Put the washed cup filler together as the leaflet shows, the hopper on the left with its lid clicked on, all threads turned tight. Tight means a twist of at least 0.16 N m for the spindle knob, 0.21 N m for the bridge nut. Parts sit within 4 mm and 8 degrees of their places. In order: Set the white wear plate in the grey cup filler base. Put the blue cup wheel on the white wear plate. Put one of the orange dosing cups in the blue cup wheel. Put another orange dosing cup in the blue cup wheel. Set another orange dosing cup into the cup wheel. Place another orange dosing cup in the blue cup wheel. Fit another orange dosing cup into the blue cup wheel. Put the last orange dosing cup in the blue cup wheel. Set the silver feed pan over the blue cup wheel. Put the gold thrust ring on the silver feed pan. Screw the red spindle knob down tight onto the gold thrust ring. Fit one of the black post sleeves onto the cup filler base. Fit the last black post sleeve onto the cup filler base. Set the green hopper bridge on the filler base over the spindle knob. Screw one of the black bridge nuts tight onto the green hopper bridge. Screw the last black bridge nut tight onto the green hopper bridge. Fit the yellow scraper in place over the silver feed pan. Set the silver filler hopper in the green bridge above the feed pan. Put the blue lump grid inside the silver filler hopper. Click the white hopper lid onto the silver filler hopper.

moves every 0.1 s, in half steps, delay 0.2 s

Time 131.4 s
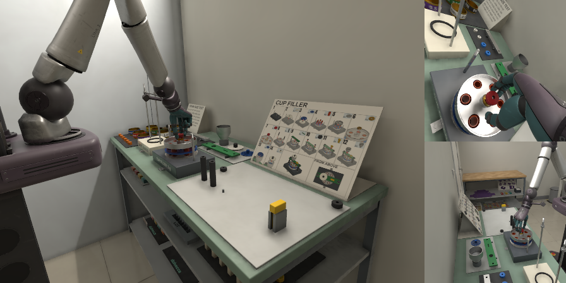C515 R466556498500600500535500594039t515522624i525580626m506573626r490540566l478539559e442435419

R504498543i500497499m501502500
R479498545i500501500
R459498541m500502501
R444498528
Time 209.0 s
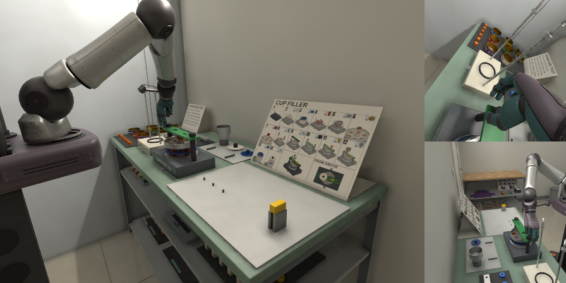C515 R442549525500600500464500593030t516524624i523569625m506569625r490541566l478539559e466459421

R558500495
R565500513
R563502526t499499500m498491498
R547502535m499488498
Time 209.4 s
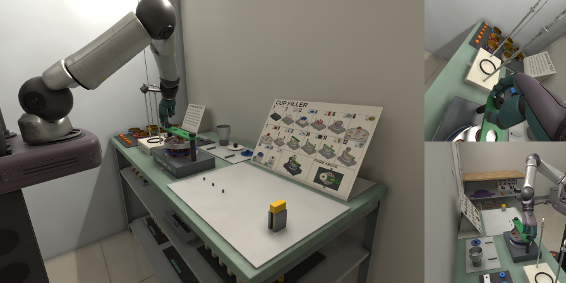C515 R447549521500600500463500593033t516525624i523569625m508577627r490541566l478539559e467461416

R524500540i498491499
R492498538i499492499m500499500e502510537
R468498530i500498500m500502500
R450498514i500501500
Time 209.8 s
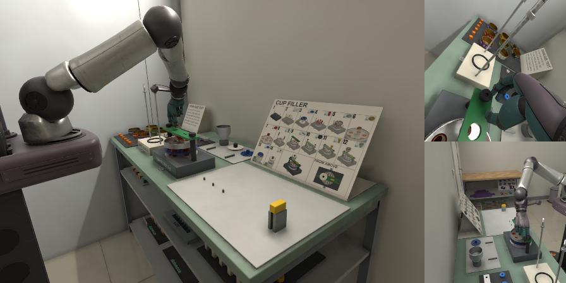C515 R455549527500600500464500593029t515524624i524570625m506567625r490541566l478539559e470466419

R441498498
R440498480
R440500466t506503500
R453500456t511508500
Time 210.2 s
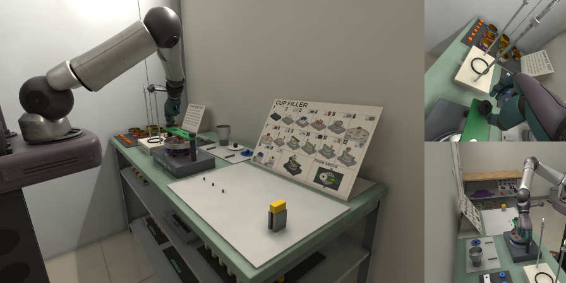C515 R450549530501600500464500593033t510521624i523569625m506569625r490541566l478539559e469464424

R477498455t509511499
R510500458t502504499
R532498467t499500500
R550500483t498498500
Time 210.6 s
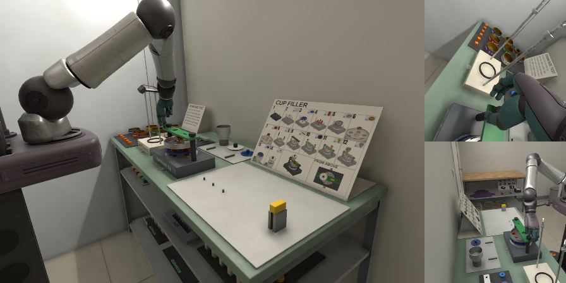C515 R443549525500600500464500593031t516523624i523569625m506569625r490541566l478539559e466459421

R558500500
R565500519
R560502529m498490498
R543500537m499488498
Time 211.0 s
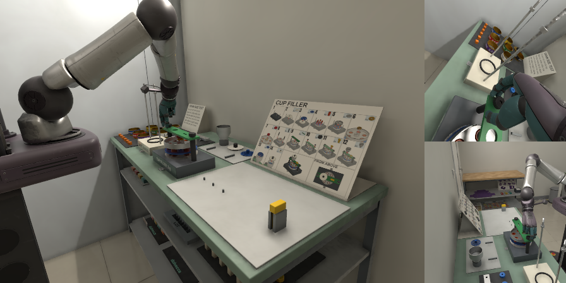C515 R447549522500600500463500593034t516524624i523569625m508578627r490541566l478539559e468462416

R519500540i498491499m500496499
R488498536i499493499m500500501
R462498527i500499500m500502501e492496532
R447498511
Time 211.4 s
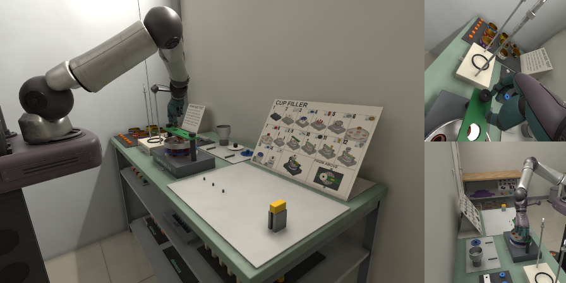C515 R455549527500600500464500593030t516524624i524570625m506567625r490541566l478539559e470466420

R439498494m500501500
R438500476
R440500463t507505501
R457500455t510510500
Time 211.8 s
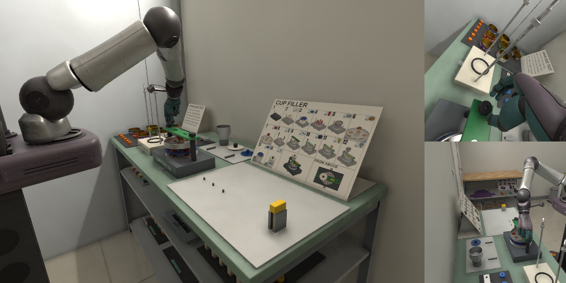C515 R450549530501600500464500593033t509520624i523569625m506569626r490541566l478539559e468464424

R486498456t506510500
R517500459t501502500
R538498470t499499500
R551500487t498498500
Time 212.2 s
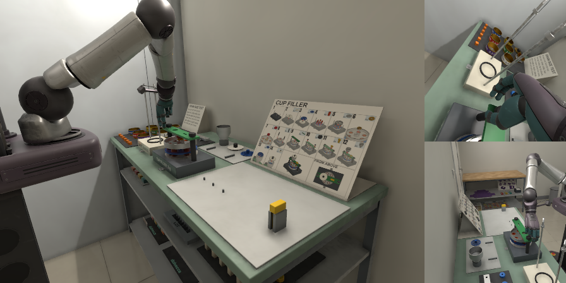C515 R442549524500600500464500593029t517525624i523569625m506569626r490541566l478539559e466459420

R562500505
R564502522
R557502531m498489497
R537500536m499489497
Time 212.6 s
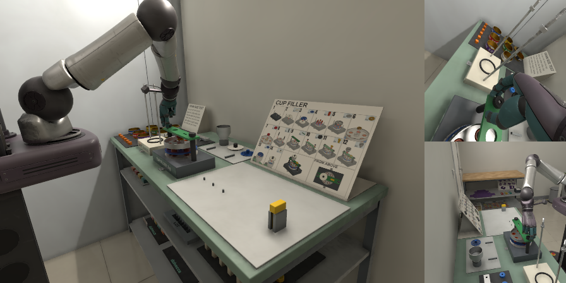C515 R448549522500600500463500593034t515525625i524569625m508579627r490541566l478539559e468462416

R512500539i498491499m500497499
R481498535m500501501
R458498526i500499500
R445498508i500501500e487480521
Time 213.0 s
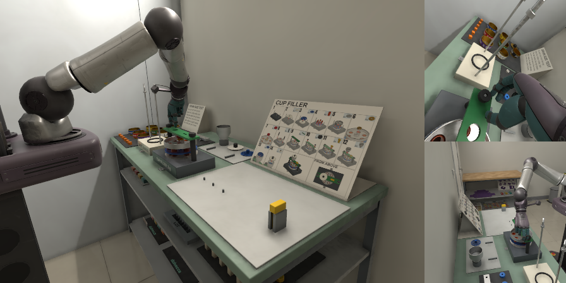C515 R455550527500600500464500593029t515524625i524569625m506567624r490541566l478539559e470467420

R438498490e484474507
R439500473
R443500460t509505500
R463498455t511510500
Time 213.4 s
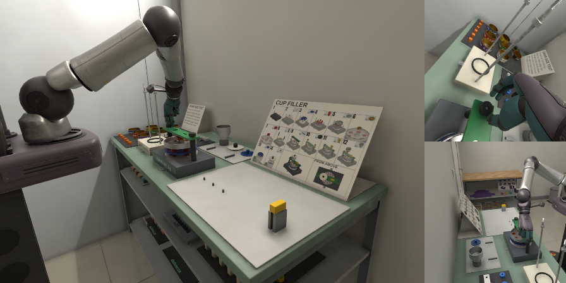C515 R449550530501600500464500593034t508520624i523569625m506569626r490541566l478539559e468464424

R493498455t506508499
R522500462t500502500
R540500473t498499500
R555500492
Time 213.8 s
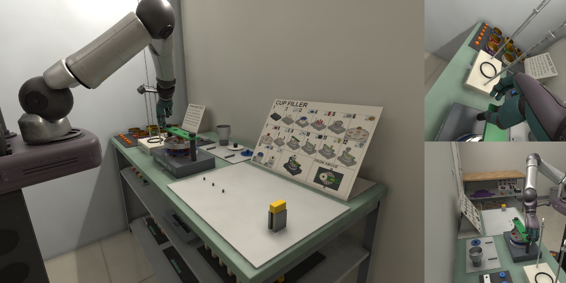C515 R442550524500600500464500593030t516524625i523569625m506569626r490541566l478539559e466459420

R563500509m500499499
R563502523m499493498
R553502533m499488497
R533500538i498492499m500491498
